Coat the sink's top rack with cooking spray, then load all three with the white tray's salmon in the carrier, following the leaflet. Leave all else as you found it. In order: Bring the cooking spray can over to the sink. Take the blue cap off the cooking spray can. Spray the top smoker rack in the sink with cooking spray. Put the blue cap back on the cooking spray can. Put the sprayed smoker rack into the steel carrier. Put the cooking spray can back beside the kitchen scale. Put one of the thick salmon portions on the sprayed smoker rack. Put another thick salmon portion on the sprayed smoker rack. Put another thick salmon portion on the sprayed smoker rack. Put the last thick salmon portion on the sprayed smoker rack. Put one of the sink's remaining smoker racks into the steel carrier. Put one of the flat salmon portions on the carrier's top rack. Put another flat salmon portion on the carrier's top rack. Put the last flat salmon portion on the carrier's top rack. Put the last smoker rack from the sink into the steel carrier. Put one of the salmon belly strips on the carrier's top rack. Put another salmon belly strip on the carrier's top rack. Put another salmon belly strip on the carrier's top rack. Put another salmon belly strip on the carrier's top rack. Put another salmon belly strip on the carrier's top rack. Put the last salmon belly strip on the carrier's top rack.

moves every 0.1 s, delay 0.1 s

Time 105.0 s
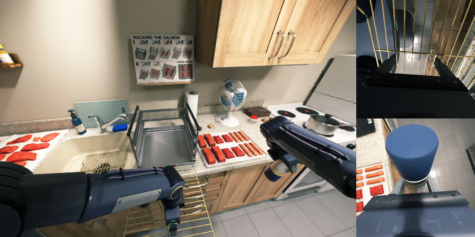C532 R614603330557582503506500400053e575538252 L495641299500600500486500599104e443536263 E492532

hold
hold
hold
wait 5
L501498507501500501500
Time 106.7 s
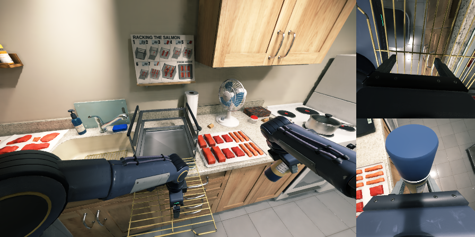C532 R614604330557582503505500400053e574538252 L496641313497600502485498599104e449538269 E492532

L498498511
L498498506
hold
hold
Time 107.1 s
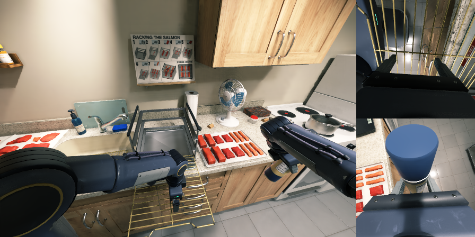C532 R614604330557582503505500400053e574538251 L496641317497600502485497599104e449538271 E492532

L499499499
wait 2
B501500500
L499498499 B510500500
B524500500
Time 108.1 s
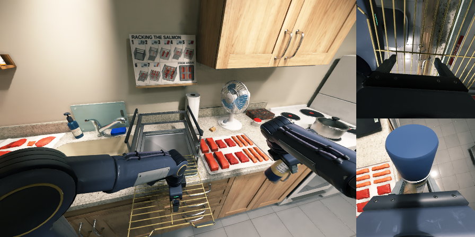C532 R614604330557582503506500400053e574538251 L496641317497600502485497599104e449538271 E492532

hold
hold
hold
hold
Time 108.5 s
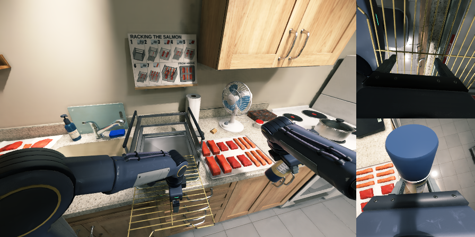C532 R614603329557582503505500400053e574538251 L496640317497600503485497599104e449538271 E492532

hold
hold
hold
L497498509
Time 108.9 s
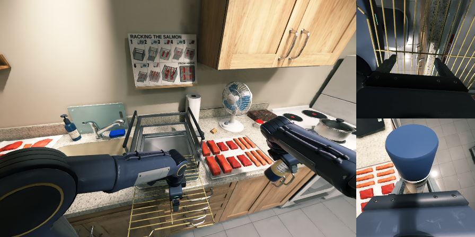C532 R614604330557582503505500400053e574538251 L496641317497600502485497599104e449538271 E492532

L495498520
L495498527
L495498530
L494498534
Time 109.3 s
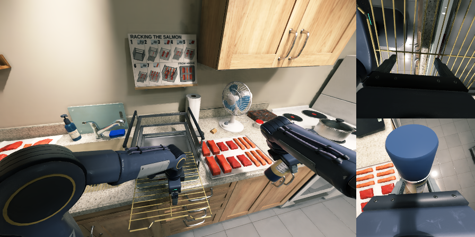C532 R614604330557582503505500400053e574538251 L494640325497600502485498599104e450540275 E492532

L493498538
L493499539
L493499540
L493498539
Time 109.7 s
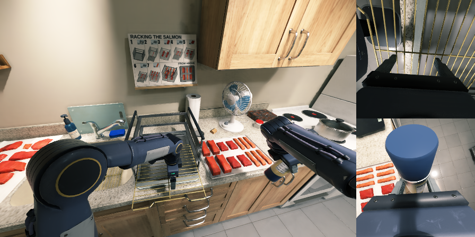C532 R614604330557582503505500400053e574538251 L492640341497600502485498599104e452545285 E492532

L493498539
L493498541
L494498538
L495498531
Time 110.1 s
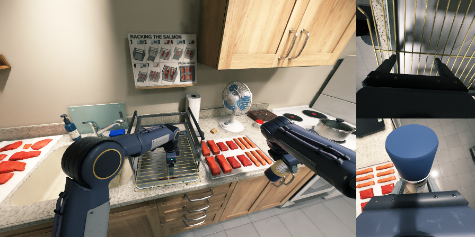C532 R614604330557582503505500400053e574538251 L489640359497600502485498599104e455552295 E492532

L496498523
L496498518
L497498514
L498501510
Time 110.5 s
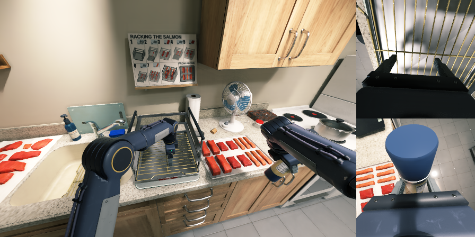C532 R614604329557582503505500400053e574538251 L487640371497600502485498599104e457558302 E492532

L498502507
hold
L499500500500500500510
hold
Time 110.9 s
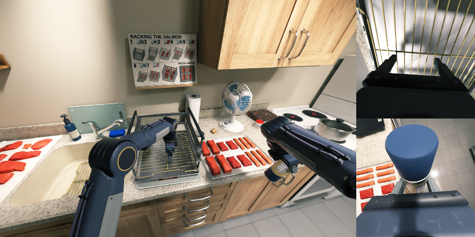C532 R614604329557582503505500400053e574538251 L487642374497600502485497599104e457561304 E492532

hold
hold
hold
hold
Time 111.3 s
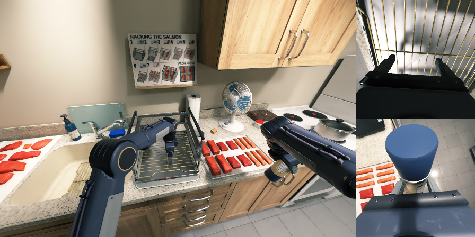C532 R614604329557582503505500400053e574538251 L487642375497600502485498599110e457561304 E492532

L499498499
L499492498
L499485498
L499482499
L499483499
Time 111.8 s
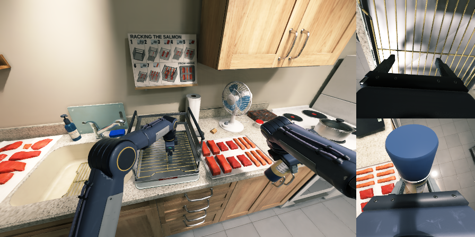C532 R614604329557582503505500400053e574538251 L487639374497600502485498599110e457560304 E492532

L499490499
hold
hold
hold
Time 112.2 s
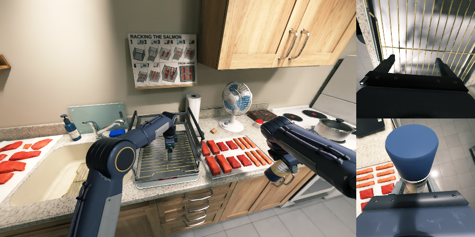C532 R614604330557582503505500400053e574538251 L487634374497600502485498599110e457559303 E492532

R499498499 L499499499
R499494499e500495501 L499495499e497496501
R499486499e500487501 L499487499e497488501
R499478499e500481501 L499479499e498481500
R499473498e500479500 L500474498e500478499
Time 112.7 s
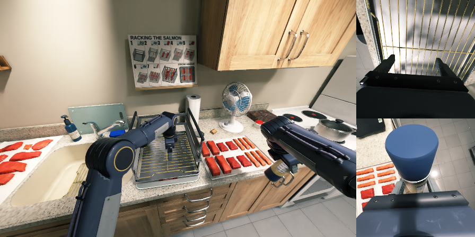C532 R614603330557582503505500400053e574538251 L487634374497600502485498599110e456560303 E492532

R499472498e500479500 L500473498e500478499
R498475499e500479501 L499475499e500479500
R498479499e500480502 L499480499e500481501
R499480499e501480502 L499481499e500480501
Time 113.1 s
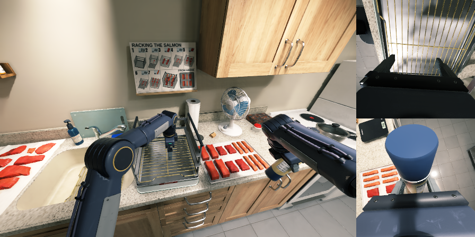C532 R614602330557582503505500400053e574538251 L487632375497600502485497599110e456559303 E492532

R499483499e501479502 L499484499e500480501
R499491499e500486503 L499491498e500487501
hold
hold
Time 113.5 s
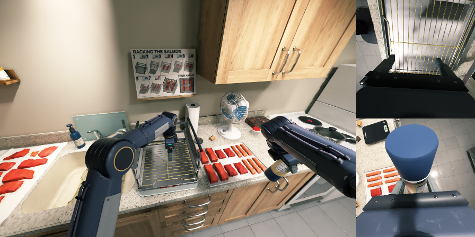C532 R614604330557582503505500400053e574538251 L487634374497600502485498599110e456560303 E492532

hold
hold
L494481498
L487463497
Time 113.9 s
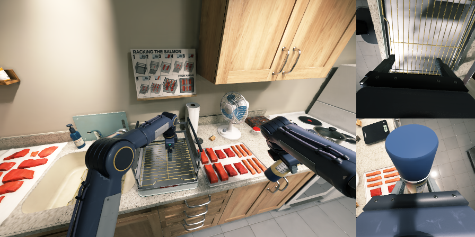C532 R614604330557582503505500400053e574538251 L487634374497600502485498599110e456560303 E492532

L482449496
R500498500 L480446495
R506502513502498500500 L474446494500503500500
R512506528503495500500 L466450493500507500500
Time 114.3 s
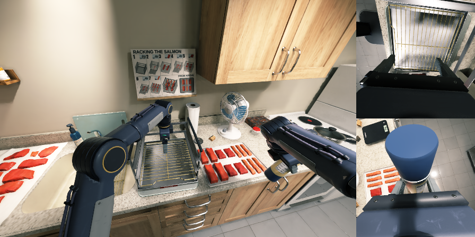C532 R614604330557582503505500400053e574538252 L480615373497600502485497599110e453555299 E492532

R517509540504493499500 L456461491500514500500
R520511546505491499500 L449476489500519500500
R523513549505490499500 L445486487500523500500
R523513548504490499500 L445494486500524501500
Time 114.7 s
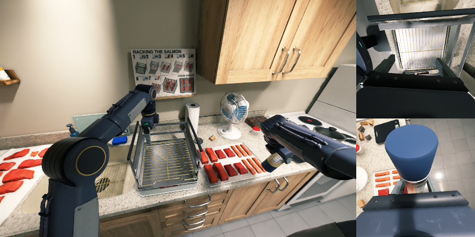C532 R622608346557581513515505401053e576539264 L462598370498600503505497600110e443550293 E492532

R525514548502491498500 L444498487500525501500
R525514547501491498500 L445499487500525500500
R526516546500490498500 L446500486500525500500
R526516544499490497500 L447502485500525501500
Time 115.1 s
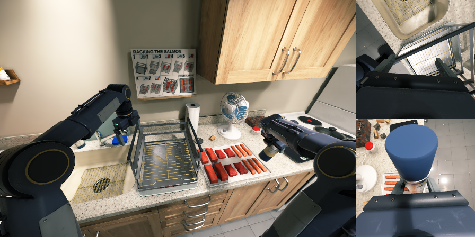C532 R633616368555580523528507404053e580544282 L438596364499600504541497591110e430547284 E492532

R526516544499490497500 L448508482499525501500
R526517546499490497500 L449516479499525500500
R526517545500490496500 L453525476499524500500
R525516544501491495500 L456532472499523501500
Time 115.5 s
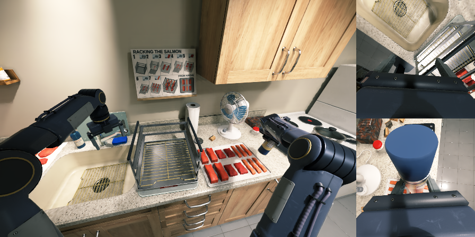C532 R644624388554579529542504409053e586556300 L416600357500600504572497569110e420546277 E492532

R524515542502492494500 L460537470499522501500
R523514540503493493500 L463539470499521500500
R520512535503493493500 L464540470499521500500
R515509528503494494500 L464539471499521501500
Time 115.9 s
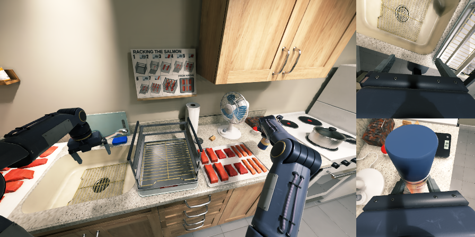C532 R655631406556574536553501415053e590574314 L398616345501600502591499542110e413545268 E492532

R509504515 L469534474499518501500
L476525480500513500500
L486514488500507500500
hold
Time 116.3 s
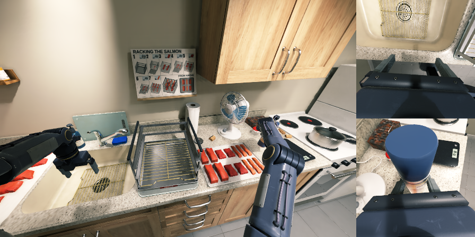C532 R659635414558570541557501418053e592584319 L385631335501600501599499516110e409546264 E492532

L500500499
hold
R499498499 B500499500
B500491500
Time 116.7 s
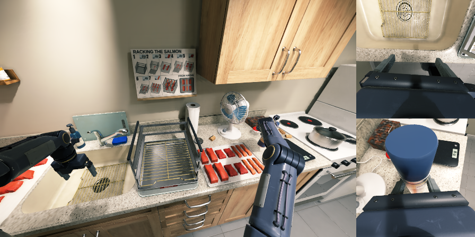C532 R659635414558570541557501418053e592583319 L384632334500600501599500514110e409546264 E492532

B500476500
B500462501
B500453501
B500453500
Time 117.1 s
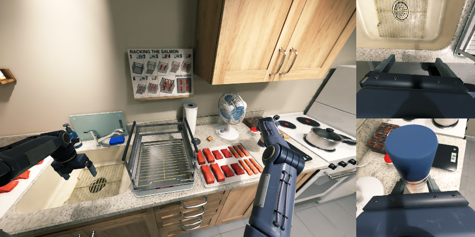C532 R660634414558570541557500418053e593584320 L385633334501600501599499515110e410546264 E492532

B500462500
B500476500
B500490500
hold
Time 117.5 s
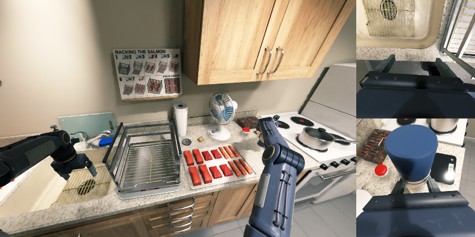C532 R659635414558570541557501418053e590583319 L384632334500600501599500515110e407546264 E492532

hold
hold
hold
hold
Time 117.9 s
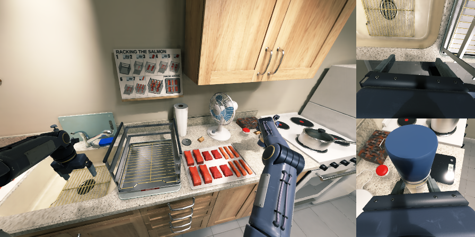C532 R659634414558570541557501418053e592583320 L384632334500600501599500515110e409546264 E492532

hold
R498509498501500498500
R498520499501500496500
R497526499501500496500
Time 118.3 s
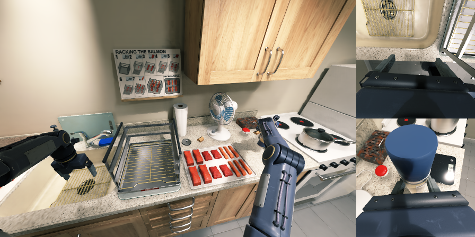C532 R659636414559569541557500418053e592583320 L384632334500600501599500515110e409546264 E492532

R497523499501500496500
R498517498
R499511499
R500507499500500499500
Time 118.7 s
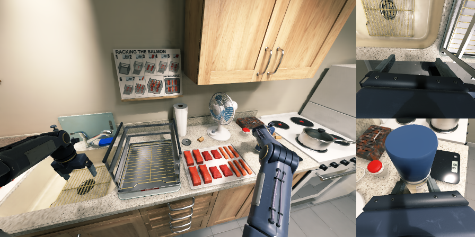C532 R659647414562566542557498418053e590585322 L384632334500600501599500515110e409546264 E492532

R500505498
R499505499
R499504498
R499502498
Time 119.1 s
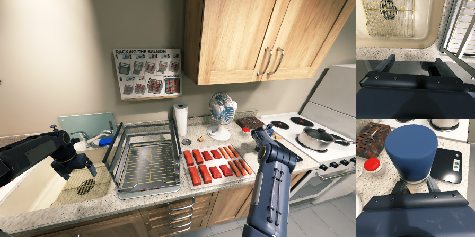C532 R659650415563565542557498418053e589586323 L384632334500600501599500515110e409546264 E492532

hold
hold
hold
R499500499500500500513
R497497498500500500527
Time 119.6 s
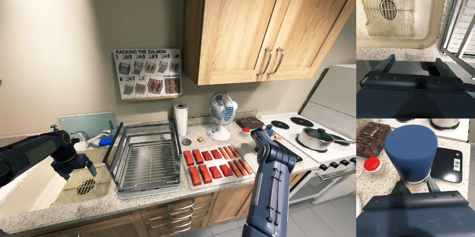C532 R659651415563565542557498418053e589586323 L384632334500600501599500515110e409546264 E492532

R489488492
R480476486
R474469482
R470470480499499501482
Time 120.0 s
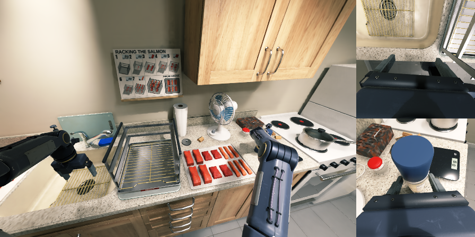C532 R654646411563565543557498418077e586578320 L384632334500600501599500515110e409546264 E492532

R463476479498494501500
R455483477496489500500
R449491475495484499500e489466469
R445497474493481500500
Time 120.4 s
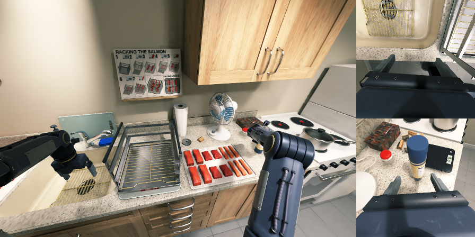C532 R638636403559566546564496424080e579561310 L384632334500600501599500515110e409546264 E492532

R442501472491479500500
R445503470490479499500
R449505468489479498500
R451507466488479497500
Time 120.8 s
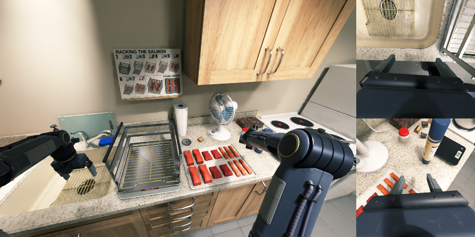C532 R614635391545572554584487447059e576549296 L384632334500600501599500515110e409546264 E492532

R450509466486480498500
R450510467486481500500
R445511467485481503500
R443512469485482505500
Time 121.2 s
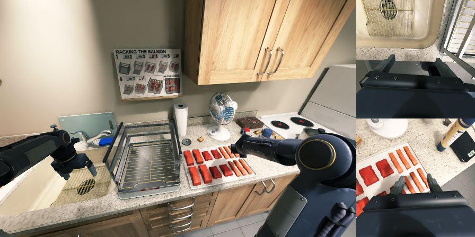C532 R593639376531580551595477478059e576543285 L384632334500600501599500515110e409546264 E492532

R440513473485484509500
R439513477486486512500
R441513480486488512500
R449513483488490511500
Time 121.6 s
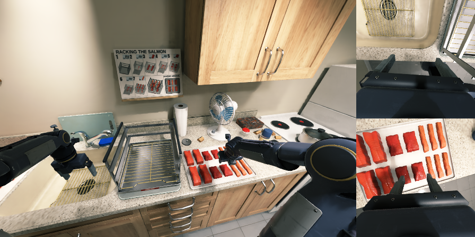C532 R567644365510592537599487505059e576542282 L384632334500600501599500515110e409546264 E492532

R465516491492493508500
R482520498496496505500
R492521503
R498519504
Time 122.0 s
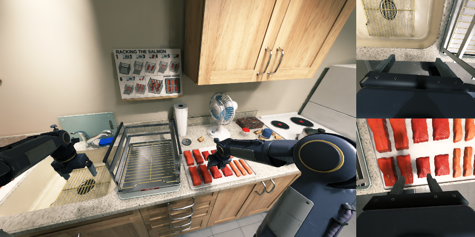C532 R552652361496596526599499517059e576545289 L384632334500600501599500515110e409546264 E492532

R500512502
hold
hold
hold
